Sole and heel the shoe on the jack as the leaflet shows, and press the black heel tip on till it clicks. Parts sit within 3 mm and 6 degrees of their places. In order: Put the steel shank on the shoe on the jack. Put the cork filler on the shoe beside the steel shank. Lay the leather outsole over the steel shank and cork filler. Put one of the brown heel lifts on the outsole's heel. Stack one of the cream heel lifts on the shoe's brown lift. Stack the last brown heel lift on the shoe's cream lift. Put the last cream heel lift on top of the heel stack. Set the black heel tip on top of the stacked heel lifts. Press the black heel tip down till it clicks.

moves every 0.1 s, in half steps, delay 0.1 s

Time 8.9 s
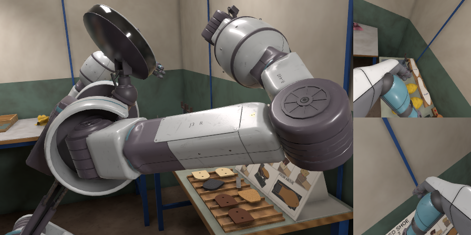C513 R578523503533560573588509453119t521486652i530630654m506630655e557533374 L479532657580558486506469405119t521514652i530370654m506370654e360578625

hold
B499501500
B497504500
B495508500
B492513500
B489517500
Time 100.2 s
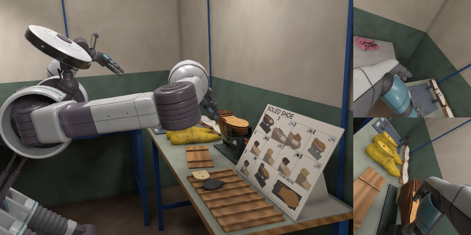C513 R539578595550586492518499598049t521511653i521605655m509554593e501541461 L412532725581558487506469405119t521514652i530370654m506370654e293577691

R487516458500462502500
R487516458500462502500
R487516460500460502500e479522450
R487516460500460502500e479520454
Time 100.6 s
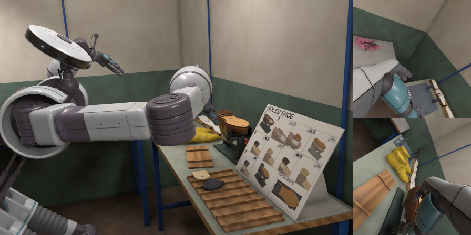C513 R537581587550586506491499600049t521511653i521605655m509554593e496546448 L412532725581558487506469405119t521514652i530370654m506370654e293577691

R489518460498462502500
R489518460500462502500
R489518460500460502500
R489518460500460502500
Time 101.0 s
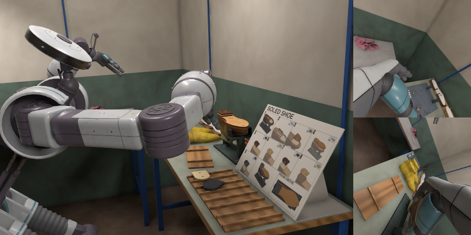C513 R533585579546586521461499592049t521511653i521605655m509554593e491553437 L412532725581558487506469405119t521514652i530370654m506370654e293577691

R489518462498460502500e488528478
R489520462498462502500e490526484
R489520462498462502500e492526488
R489522460500460502500e492528488
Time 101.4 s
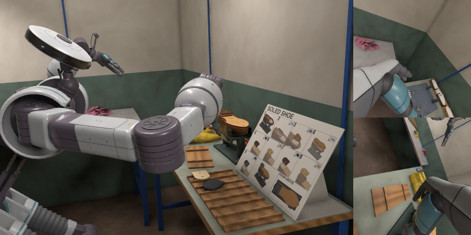C513 R531588572540586531440500580049t521511653i521605655m509554593e489558434 L412532725581558487506469405119t521514652i530370654m506370654e293577691

R489522462500460500500
R489522462498460500500
R489522462498460500500
R489522460498460502500
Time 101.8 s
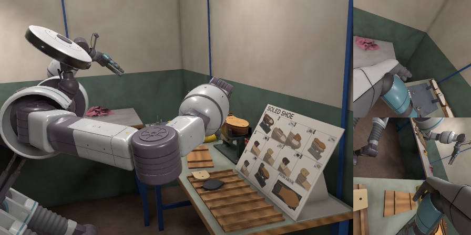C513 R528592565531586541420500560049t521511653i521605655m509554593e488563431 L412532725581558487506469405119t521514652i530370654m506370654e293577691

R489524460498462502500
R489526460498462502500e500510502
R489528460498460500500
R489528460498460500500
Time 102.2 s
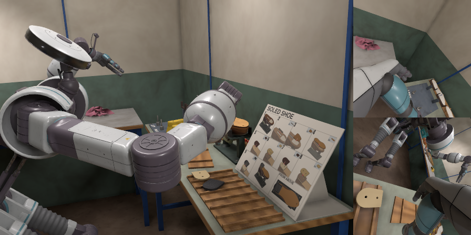C513 R526597557519586548407500536049t521511653i521605655m509554593e487567431 L412532725581558487506469405119t521514652i530370654m506370654e293577691

R489530460498460500500
R489534458496462500500
R487538458496460500500e504508508
R487540458496460500500e504508508
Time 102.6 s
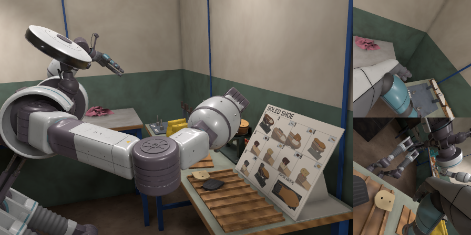C513 R523602549506586551400501509049t521511653i521605655m509554593e487570432 L412532725581558487507469405119t521514652i530370654m506370654e293577691

R487546458498462500500e502512506
R487550462498464500500e502518508
R492548472498474500500e500514504
R496540484498486500500
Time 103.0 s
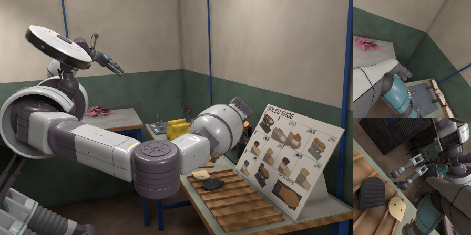C513 R519611540492586551402501483049t521511653i521605655m509554593e487573432 L412532725581558487506469405119t521514652i530370654m506370654e293577691

R498524492498494500500
R498510498
hold
R500500500498500500500
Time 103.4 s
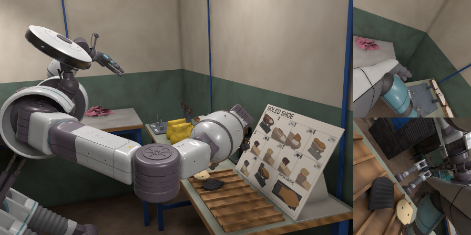C513 R519617538489586550403501476049t521511653i521605655m509554593e487575432 L412532725581558487507469405119t521514652i530370654m506370654e293577691

hold
R500506500
R500510500
R500512500498500500500
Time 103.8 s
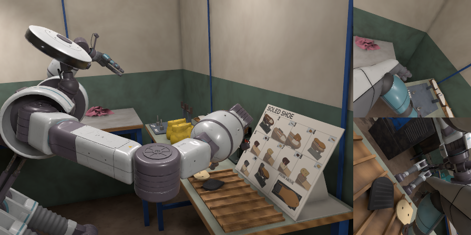C513 R519617538489587549403501476049t521511653i521605655m509554593e487575433 L412532725581558487507469405119t521514652i530370654m506370654e293577691

R502512502
R500512502
R500512500
R500512498
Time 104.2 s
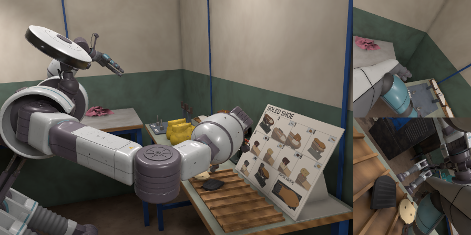C513 R519620538489587548403501476049t521511653i521605655m509554593e487576433 L412532725581558487507469405119t521514652i530370654m506370654e293577691

R500512500
R500512500
R500512500
hold
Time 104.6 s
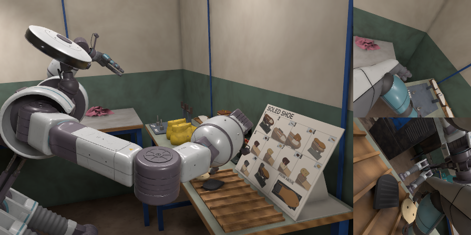C513 R519622538489587548403501476049t521511653i521605655m509554593e487577433 L412532725581558487507469405119t521514652i530370654m506370654e293577691

hold
R500500500
hold
Rt500502500
Rt500506500i500497500
hold
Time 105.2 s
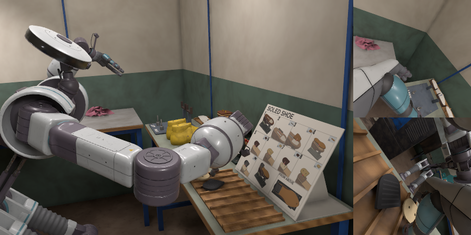C513 R519623538489587548403501476047t521513653i521605655m509554593e487578433 L412532725581558487507469405119t521514652i530370654m506370654e293577691

Rt500505500i500497500
Rt500504500i500496500
Rt500504500i500496500
Ri500496500
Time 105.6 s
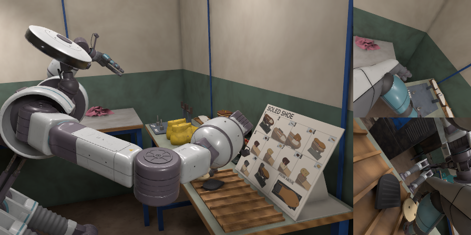C513 R519623538489587548403501476038t521519653i521600655m509554593e487578433 L412532725581558487507469405119t521514652i530370654m506370654e293577691

Rt500503500i500495500
Rt500503500i500495500
Rt500499500i500499500
Rt501504499i501495499m500500499
Rt501509499i502491499m500500496
Rt501512499i502489499
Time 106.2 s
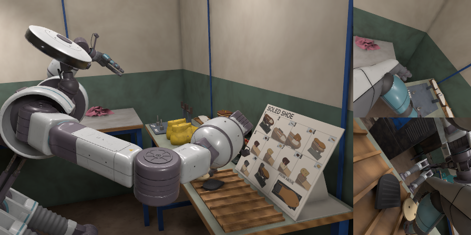C513 R519623538489587548403501476035t522520653i522596655m509554591e487578433 L412532725581558487507469405119t521514652i530370654m506370654e293577691

Rm500500496
Rt500512499i501488499m500500496
Rm500500496
Rm500500496
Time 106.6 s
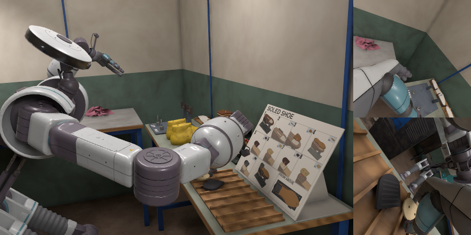C513 R519623538489587548403501476034t522521653i522596655m509554587e487578433 L412532725581558487507469405119t521514652i530370654m506370654e293577691

R500498502500502500500m500500496
R502484510500506500500
R506466518500512500500m500500496e506484504
R511454532500522500500e506476502
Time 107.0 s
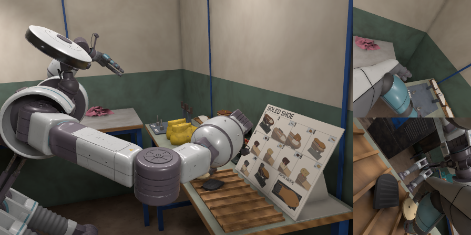C513 R520620540491587549402501480034t521521653i521596655m509554581e487576434 L412532725581558487507469405119t521514652i530370654m506370654e293577691

R513452540500532500500
R513454544502538500500m500501498
R513460542502538500500
R513462542502540500500
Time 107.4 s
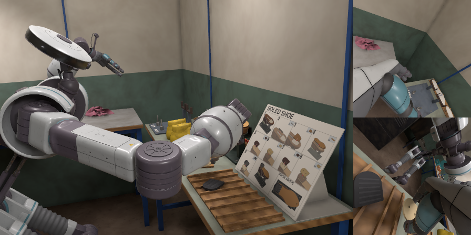C513 R522612547501587549400501501034t521521653i521596655m509555579e488573434 L412532725581558487507469405119t521514652i530370654m506370654e293577691

R513464542502540500500e498486494
R513466540502540500500e498484492
R513468540502538500500e498484492
R511472540502538500500e498488494
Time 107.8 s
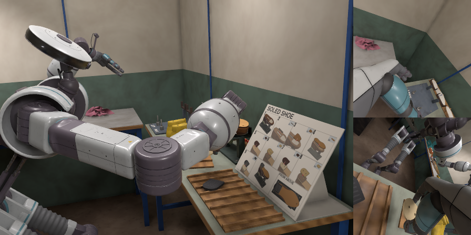C513 R525605556514587547404501528034t521521653i521596655m509556578e488571433 L412532725581558487507469405119t521514652i530370654m506370654e293577691

R511472538502540500500e498484494
R511474538502540500500e498484494
R511474538502540500500e500482496
R511474538502538500500e502480500
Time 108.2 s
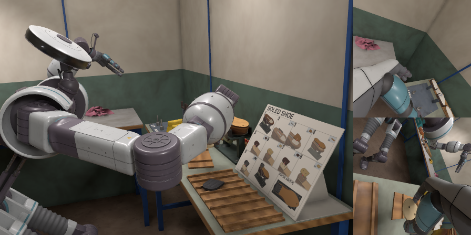C513 R528599563526587542416500554034t521521653i521596655m509556578e488567433 L412532725581558487507469405119t521514652i530370654m506370654e293577691

R511474538502538498500e502478500
R511476538502540498500e504474504
R511476538502540498500e506470506
R511478538500540500500
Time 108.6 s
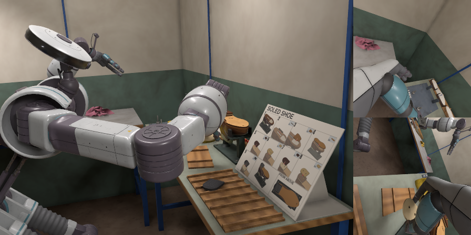C513 R531593572538587532436500577034t521521653i521596655m509556578e490561434 L412532725581558487507469405119t521514652i530370654m506370654e293577691

R511478538500540500500
R511476538502540498500
R511478536502538498500
R513478538500538498500e514458528
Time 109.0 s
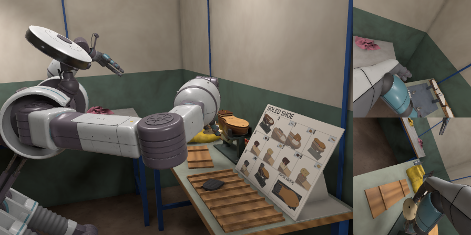C513 R533589578545587522457500590034t521521653i521596655m509556578e491556437 L412532725581558487507469405119t521514652i530370654m506370654e293577692

R513478538500540500500
R513478540500540500500
R513480538500540498500
R513480538500538498500
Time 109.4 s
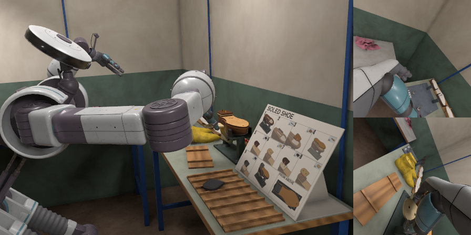C513 R536585586548587507486500599034t521521653i521596655m509556578e496546446 L412532725580558487507469405119t521514652i530370654m506370654e293577691

R513480538500538498500e519468550
R515478540500540498500e519464556
R515478542500540498500t501512498
R515478542500540498500
